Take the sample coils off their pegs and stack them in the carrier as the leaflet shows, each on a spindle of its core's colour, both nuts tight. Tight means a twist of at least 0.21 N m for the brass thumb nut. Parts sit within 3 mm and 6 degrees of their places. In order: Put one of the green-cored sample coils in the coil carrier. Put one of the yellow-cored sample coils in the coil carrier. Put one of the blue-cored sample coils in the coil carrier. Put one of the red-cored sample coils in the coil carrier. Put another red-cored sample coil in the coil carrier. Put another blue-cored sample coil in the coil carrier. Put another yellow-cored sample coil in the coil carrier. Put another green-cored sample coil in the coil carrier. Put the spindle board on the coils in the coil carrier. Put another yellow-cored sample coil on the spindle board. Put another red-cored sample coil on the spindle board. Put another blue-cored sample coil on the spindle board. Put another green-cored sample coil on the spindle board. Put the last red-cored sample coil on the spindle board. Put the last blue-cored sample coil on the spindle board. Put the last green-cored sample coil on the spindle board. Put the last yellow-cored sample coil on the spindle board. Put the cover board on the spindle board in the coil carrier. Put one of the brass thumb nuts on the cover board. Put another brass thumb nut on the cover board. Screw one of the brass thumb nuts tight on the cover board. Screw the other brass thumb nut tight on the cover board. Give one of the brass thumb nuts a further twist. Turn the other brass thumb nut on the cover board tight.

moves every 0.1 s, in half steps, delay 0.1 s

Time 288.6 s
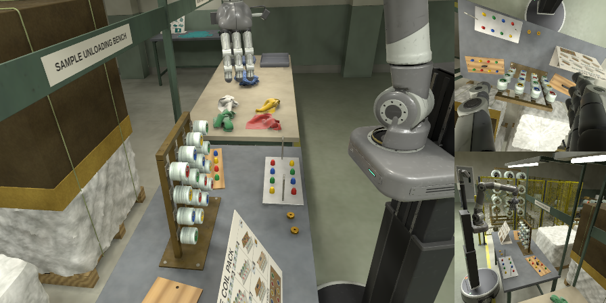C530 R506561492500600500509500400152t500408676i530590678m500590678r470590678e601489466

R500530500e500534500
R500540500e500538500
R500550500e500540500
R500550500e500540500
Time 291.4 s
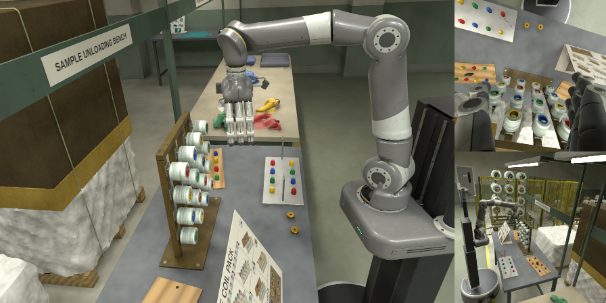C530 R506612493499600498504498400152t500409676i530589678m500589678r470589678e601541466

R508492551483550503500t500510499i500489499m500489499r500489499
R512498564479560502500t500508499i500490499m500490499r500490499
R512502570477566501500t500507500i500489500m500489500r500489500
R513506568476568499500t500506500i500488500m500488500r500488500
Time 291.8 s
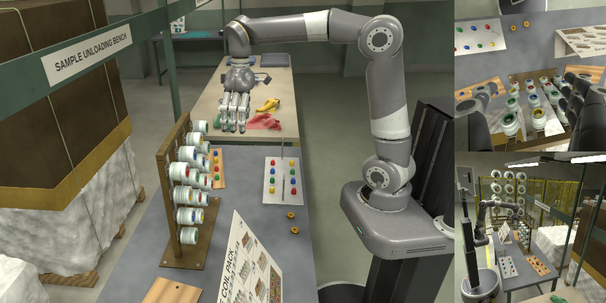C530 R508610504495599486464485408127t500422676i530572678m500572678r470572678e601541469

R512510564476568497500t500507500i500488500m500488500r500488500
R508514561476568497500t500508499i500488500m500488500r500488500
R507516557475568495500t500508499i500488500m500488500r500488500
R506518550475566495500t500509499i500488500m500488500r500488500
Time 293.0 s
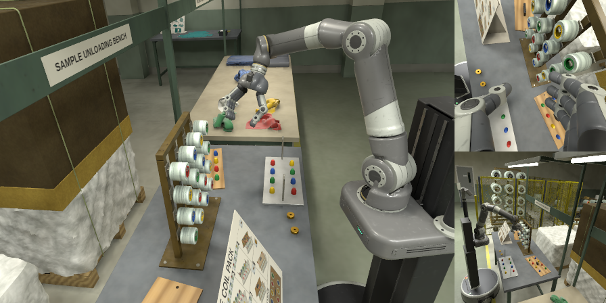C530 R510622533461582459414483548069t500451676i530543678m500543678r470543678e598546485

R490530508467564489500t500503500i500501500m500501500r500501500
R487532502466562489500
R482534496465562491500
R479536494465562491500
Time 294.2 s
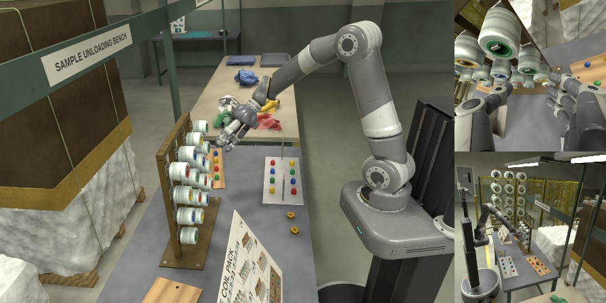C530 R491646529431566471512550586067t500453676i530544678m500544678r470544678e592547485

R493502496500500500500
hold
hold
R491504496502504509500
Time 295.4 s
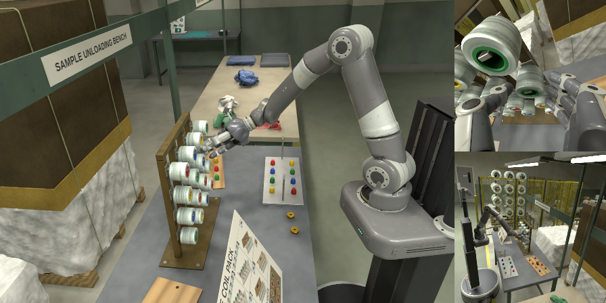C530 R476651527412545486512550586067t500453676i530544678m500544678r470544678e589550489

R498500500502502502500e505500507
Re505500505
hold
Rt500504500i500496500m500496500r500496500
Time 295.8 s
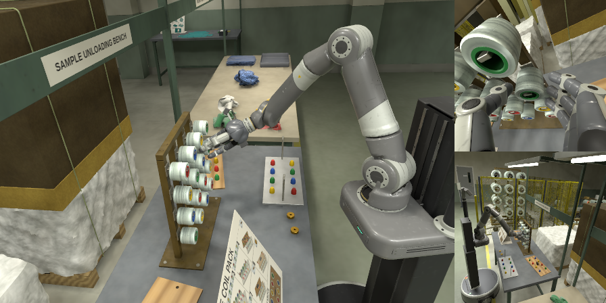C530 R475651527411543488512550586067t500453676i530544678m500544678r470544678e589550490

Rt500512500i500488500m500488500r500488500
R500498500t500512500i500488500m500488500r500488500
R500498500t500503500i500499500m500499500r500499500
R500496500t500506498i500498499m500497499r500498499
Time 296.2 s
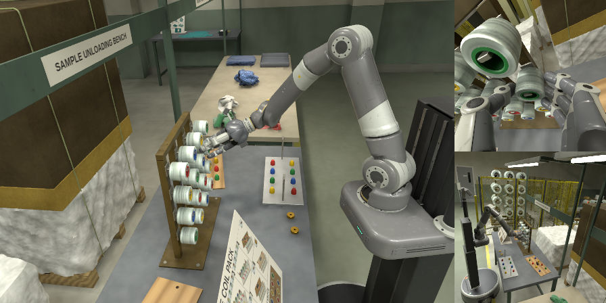C530 R475651527411543487512550586051t500461676i530535678m500535678r470535678e589550490

Rt500514496i500494498m500492498r500494498
R502496500t500523493i500488497m500486497r500488497
R506490499499498496500t500520494
R514484501498496491500t500521494i500490498m500482496r500492499
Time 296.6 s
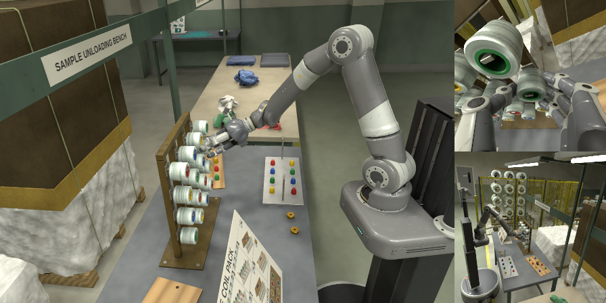C530 R475650527411544487512550586048t500466675i530531677m500537678r470527676e589550490

R522484502498492487500t500519495r500496500
R528488502497488483500t500517496r500498500
R530488502496486479500t500516496i500490498r500500501
R532488502497486477500t500514496i500491498m500482496r500501500
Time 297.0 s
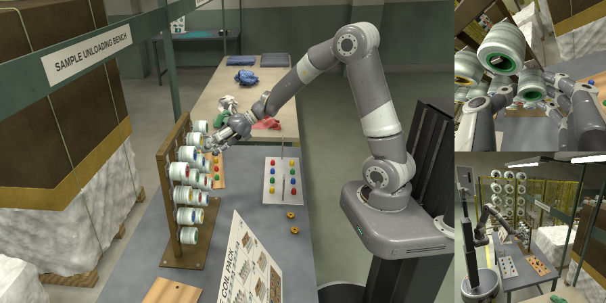C530 R480647527416551482512550586047t500467675i530531677m500538678r470523676e592548487

R532486504499486477500t500513497i500492499m500483497
R533488507497488475500t500512497i500493499m500484497r500502500
R542498515489494471500t500511498
R552512523480502469500i500494499m500485497r500502501
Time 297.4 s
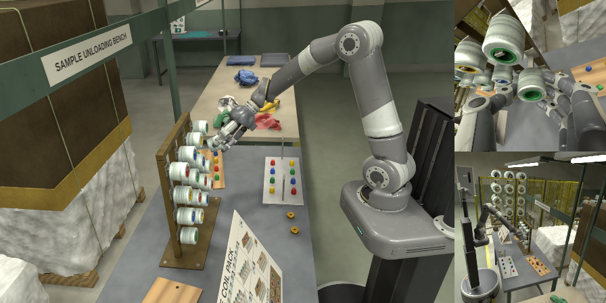C530 R487645527428564473513550586048t500466675i530531678m500538679r470524676e593547485

R562540535473508462500t500511498
R569566545471514453500
R570580549472518449500t500510497m500486497r500501500
R572582549474520448500t500510498i500495499
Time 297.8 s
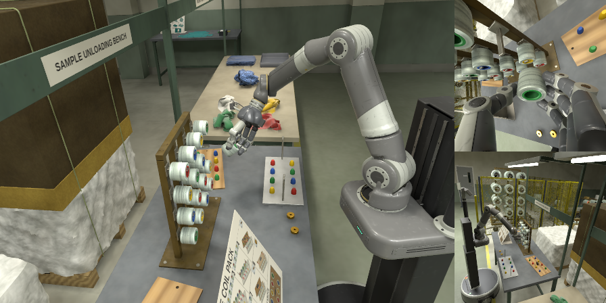C530 R501653534446576464533559574048t500466676i530531678m500537679r470526677e589550491

R573582552476522446500t500509498r500501500
R573580552481524445500m500487497
R575578552484526446500r500501500
R578576550489528445500
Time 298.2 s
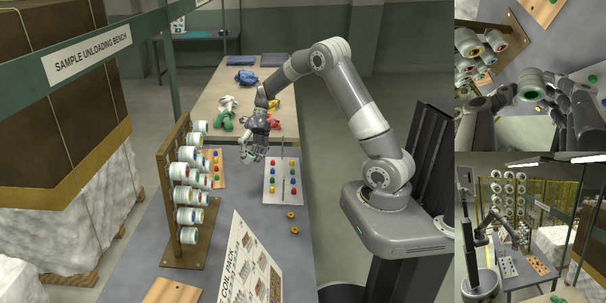C530 R520673547475586455571548552048t500466676i530531678m500537679r470526677e579561503

R579576551493528443500
R576574550495528444500
R567570542499528447500
R554566534501524453500
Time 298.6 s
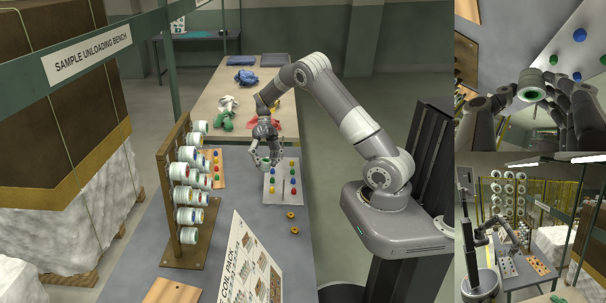C530 R538690557501588452594516531048t500465676i530531678m500537679r470527677e569574512

R533552519502516470500
R513538507501508486500
R502520500501502494500
R500508500
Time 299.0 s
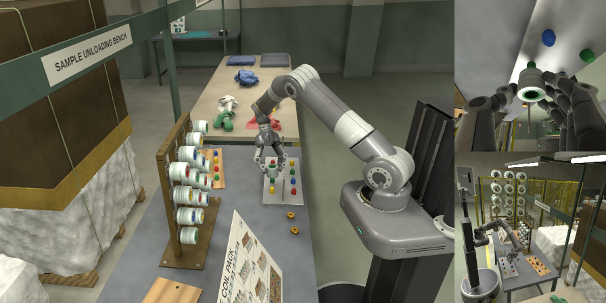C530 R544700561513586451598497521048t500465676i530531678m500537679r470527677e562585516

hold
hold
R500510498
R500520498e502508509
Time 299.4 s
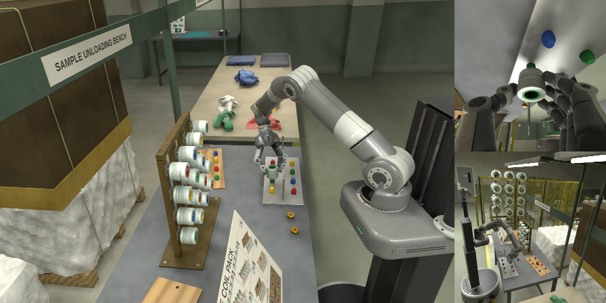C530 R544701561513586452598497521048t500465676i530531678m500537679r470527677e561586516

R500526500
R500526500
R500524498
R500518500
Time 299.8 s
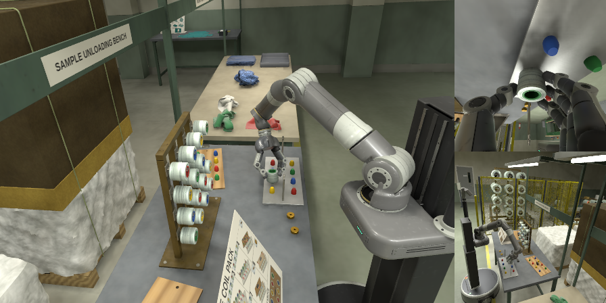C530 R544706561513586451598497521048t500465676i530531678m500537679r470527677e561589518

hold
R500502500
hold
hold
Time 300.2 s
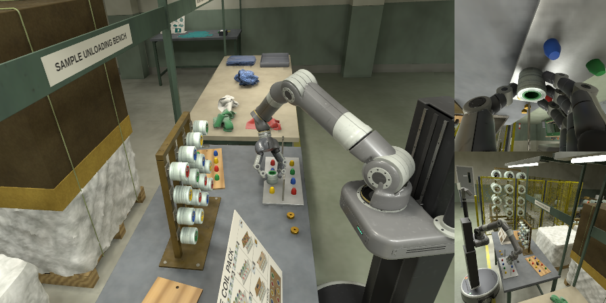C530 R544708561513586452598497521048t500465676i530531678m500537679r470527677e560590519

R500502500t500507498i500496499m500490498
Rt500502500i500499500m500497500
Rt500499500i500501500m500501500r500501500
R500498500t500498500i500502500m500502500r500502500
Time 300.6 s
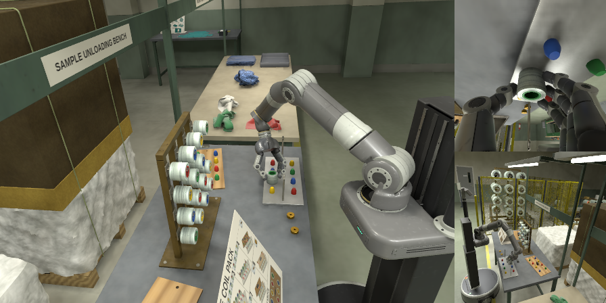C530 R544708561513587452598497521050t500465676i530531678m500538679r470527677e560590519

R502482500t500497500i500504500m500503500r500504500
R502464500500500502500t500496500i500505500m500504500r500505500
R500446498501498504500t500490500i500511500m500508499r500513501
R495436495502494509500m500505499r500513501
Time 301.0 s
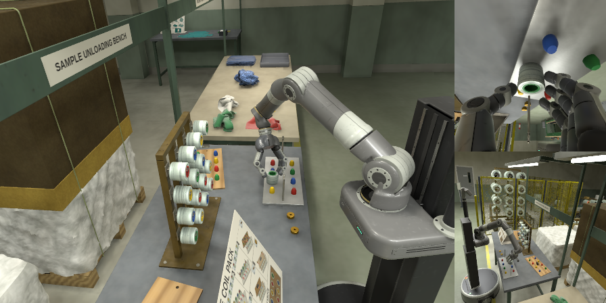C530 R544705561513587452598497521055t500462676i530535678m500541679r470531677e561588518

R469438481509484526500t500494500m500501499
R444446464516474542500m500499500
R426452450520470551500
R415456444521466557500
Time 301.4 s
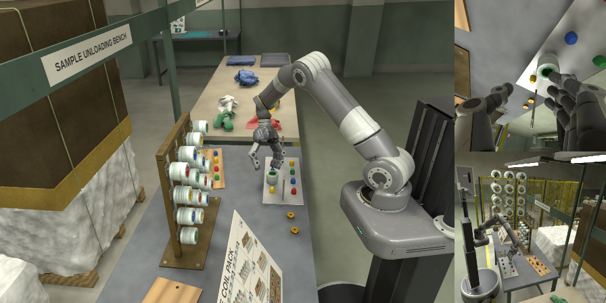C530 R535690556498592461592518536067t500454676i530544678m500545678r470543678e567573509

R410458441521466559500
R408456440521466559500
R410452439521466557500
R412450439521468557500
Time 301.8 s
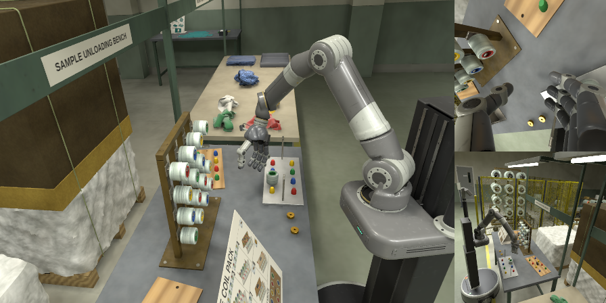C530 R517682545470591470568542560067t500454676i530544678m500544678r470543678e578559498

R414448442521468559500
R419450445519470557500
R428464455517474548500
R435482466512480539500
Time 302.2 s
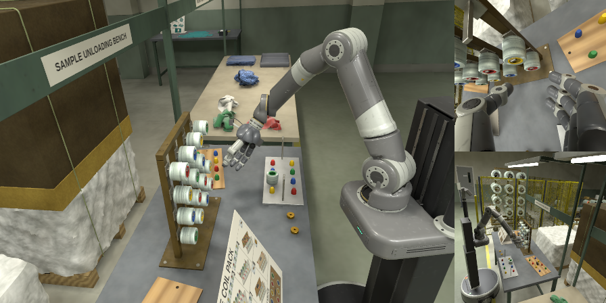C530 R495670531439574473526551582067t500454676i530544678m500544678r470543678e586553494

R449500479508492532500e506514532
R463512492503506527500
R470514498501512525500
R470512498501514525500
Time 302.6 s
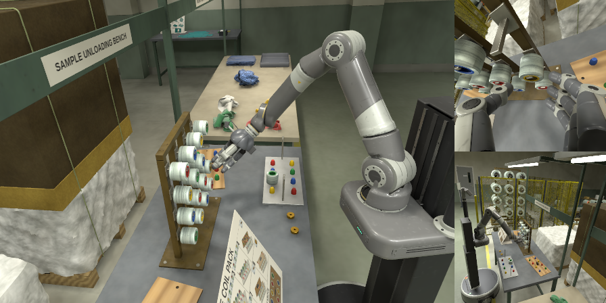C530 R484670527425561475512550586067t500454676i530544678m500544678r470543678e588555499

R469510500501514523500
R471508502502514521500
R473508501502512519500
R479506502501510516500
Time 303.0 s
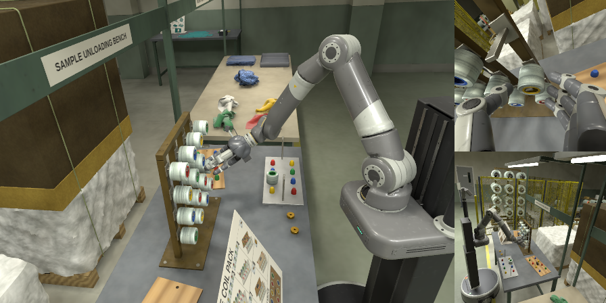C530 R478671527414548484512550586067t500454676i530544678m500544678r470543678e587558504

R489502502500506510500
R497500504
hold
hold
hold
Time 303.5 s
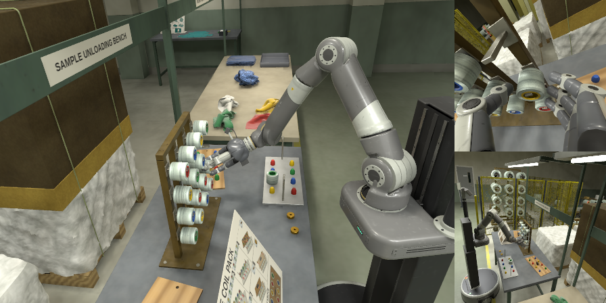C530 R475672527411543487512550586067t500454676i530544678m500544678r470543678e585561507

Rt500504500i500496500m500496500r500496500
R500498500t500512500i500488500m500488500r500488500
Rt500512500m500488500
R500498500t500501500i500500501m500499500r500500501
R500496498t500505499i500501500m500498499r500501500
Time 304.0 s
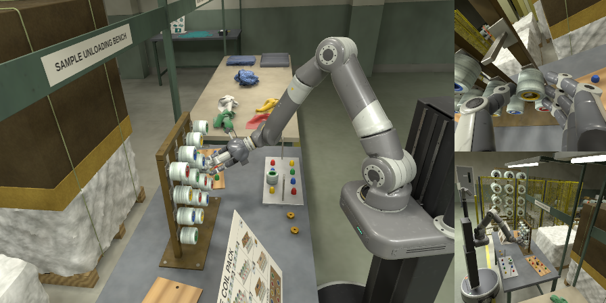C530 R475672527411543487512550586055t500460676i530537678m500538678r470537678e585560507

Rt500513496i500496499m500492498r500496499
R506492499499498496500t500522493i500489497m500487497r500490497
R512486500500496492500i500491498
R522486502499492485500t500520494i500491498m500481496r500491498
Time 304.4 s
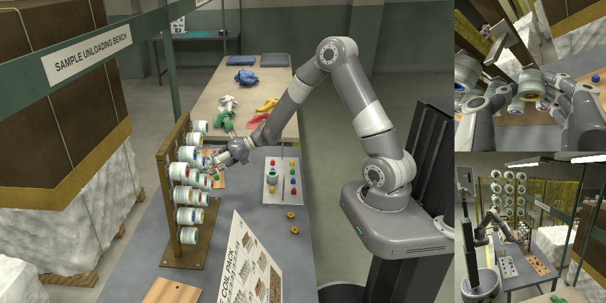C530 R476671527411544486512550586050t500466675i530531677m500540678r470531677e586560506

R531488500498488479500t500518495i500492499m500478496
R533488500497486477500
R532488502497486477500t500517496i500494499
R532486504497486477500t500517496m500480496r500496500
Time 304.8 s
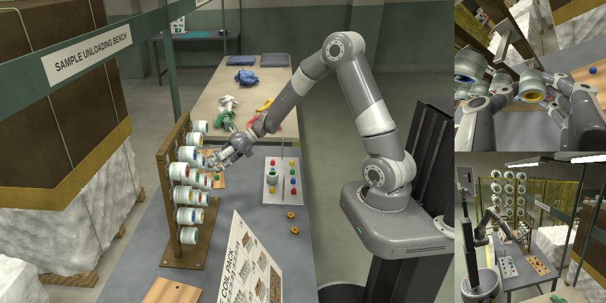C530 R481669527418554480512550586049t500467674i530529677m500540678r470528676e589555501

R534486503495488474500t500516496i500496499
R546494503491502472500t500515496m500481496r500497500
R562506505486518467500t500514496i500497499m500482496
R575524503480530457500t500513496i500498499r500498499
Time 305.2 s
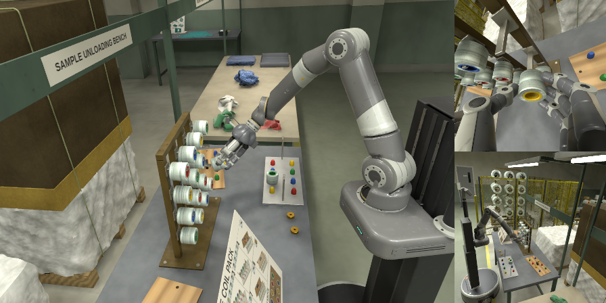C530 R491666528433569472518551584049t500467675i530528677m500540679r470528677e590552496

R583542505474536448500t500512497m500483497
R584554511473540441500
R584558517474542440500r500498500
R583554523473540441500
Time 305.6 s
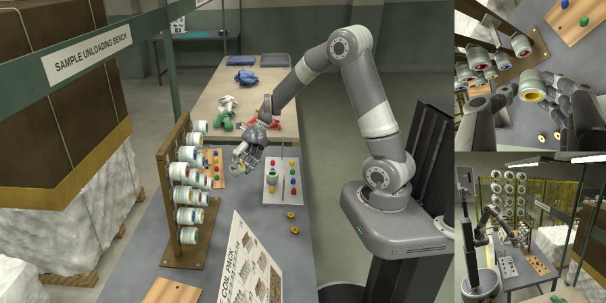C530 R509675529454585473557551564050t500467675i530529677m500540679r470528677e588551490

R584552529473540441500
R582552537473542441500
R579550541473540441500i500498500e445556552
R572550539474536446500e447566559
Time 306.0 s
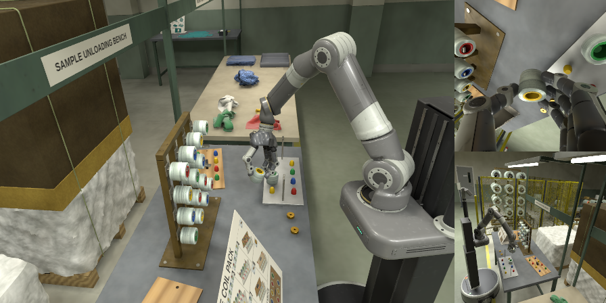C530 R526685534479592466587533535050t500466675i530529677m500540679r470528677e578557496

R558548536479532453500t500511497
R536546524486522467500
R514538509493510482500
R504522501497504493500
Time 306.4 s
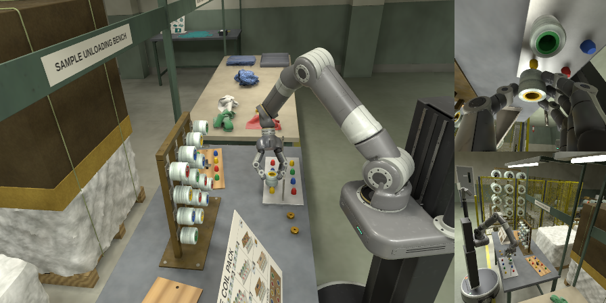C530 R541697542503587452600500505050t500466675i530529677m500540679r470528677e568571507

hold
hold
hold
R498510502498500500500
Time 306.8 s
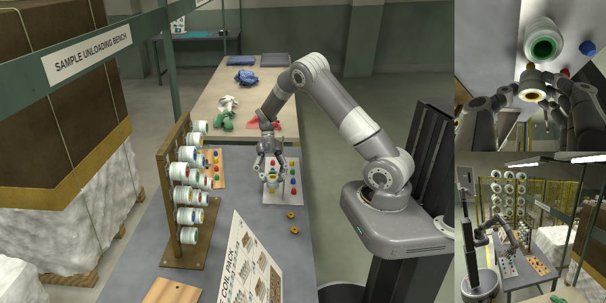C530 R541700542505587450600497504050t500466675i530528677m500540679r470528677e566574509

R498524502496500499500
R498530502
R498528502
R500524500
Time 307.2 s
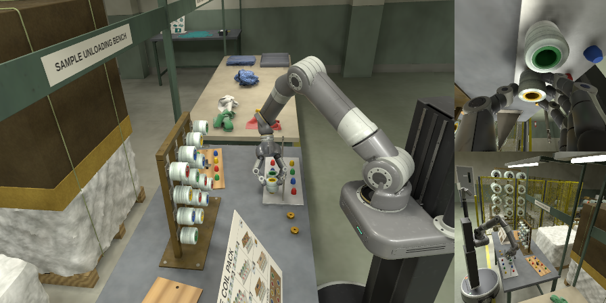C530 R541705543505586449600496504050t500466675i530528677m500540679r470528677e564577511

R500520500
R500510500
hold
hold
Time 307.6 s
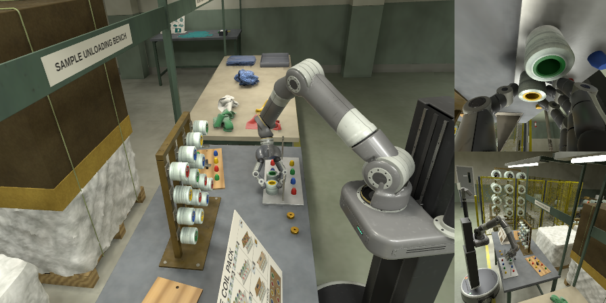C530 R541708543505586449600497504050t500466675i530529677m500539679r470528677e563580512

R500504500t500505499i500499500m500492499r500499500
Rt500501500i500499500m500499500r500499500
Rt500498500i500502500m500501500r500501500
R500498500t500497500i500503500m500503500r500503500
